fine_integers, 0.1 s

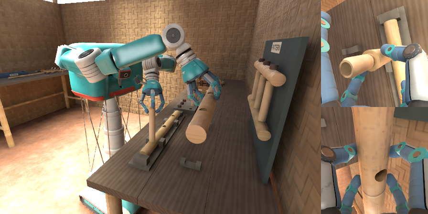R 725 -232 291, 57 13 -81, 71 -58 41, 53, tips 0 -35 122, 32 0 122, 0 31 122, -35 0 123. L 491 -214 189, 36 -48 -80, -80 -60 0, 25, tips 0 21 122, 76 0 122, 0 -18 122, -75 0 122. Base. Camera 878 -755 449, -51 79 -34, 84 55 2
72527,-23223,29131,25012,13447,8844,5345,0,-3535,12248,3160,0,12230,0,3150,12233,-3548,0,12257,49115,-21363,18896,24512,-12194,8120,2537,0,2074,12235,7573,0,12160,0,-1803,12186,-7512,0,12192,0,0,0

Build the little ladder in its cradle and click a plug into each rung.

72494,-23215,29216,25006,13446,8847,3872,0,-1610,11566,504,0,11128,0,535,11219,-668,0,11074,48496,-20565,21046,24511,-12193,8119,4548,0,3274,12335,8573,0,11660,0,-3103,12286,-8512,0,11692,0,0,-2
